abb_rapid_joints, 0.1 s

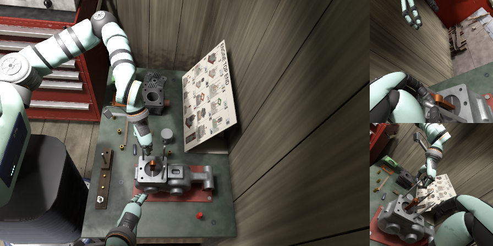R joints 65 76 -23 112 135 -82 7, 474 -184 1082, 7 20 -98, 37 91 21, 81, tips 13 -10 103, 18 89 104, 3 90 105. L joints 105 62 -76 114 107 -59 37, 488 35 1017, 3 -3 -100, -53 85 -4, 0, tips 15 -31 90, 16 -46 92, 6 -36 55. Torso joints 189. Base. Camera 512 -331 1797, 12 51 -85, 99 -2 13
T_ROB_R: MoveAbsJ [65.2,76.1,-23.0,111.9,135.3,-81.8,7.3], vmax, fine, tool0;
T_ROB_R: g_MoveTo 80.6;
T_ROB_R: Set_thumb [12.7,-10.4,103.3];
T_ROB_R: Set_index [17.8,89.0,104.3];
T_ROB_R: Set_middle [3.4,89.6,105.3];
T_ROB_L: MoveAbsJ [104.9,62.2,-76.0,113.8,106.6,-59.1,37.2], vmax, fine, tool0;
T_ROB_L: g_MoveTo 0.0;
T_ROB_L: Set_thumb [14.9,-30.7,90.1];
T_ROB_L: Set_index [15.9,-45.9,91.8];
T_ROB_L: Set_middle [5.6,-36.4,55.2];
Set_torso [189.2];
Set_base [0.0,0.0,0.0];

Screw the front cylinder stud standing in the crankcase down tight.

T_ROB_R: MoveAbsJ [65.2,76.1,-23.0,112.0,135.3,-81.7,7.3], vmax, fine, tool0;
T_ROB_R: Set_thumb [12.6,-10.3,103.3];
T_ROB_L: MoveAbsJ [100.8,60.8,-71.6,108.7,119.4,-61.0,14.4], vmax, fine, tool0;
T_ROB_L: Set_thumb [17.8,-48.7,78.1];
T_ROB_L: Set_index [19.9,-27.9,77.8];
T_ROB_L: Set_middle [5.5,-37.3,53.2];
Set_base [0.0,0.1,0.0];
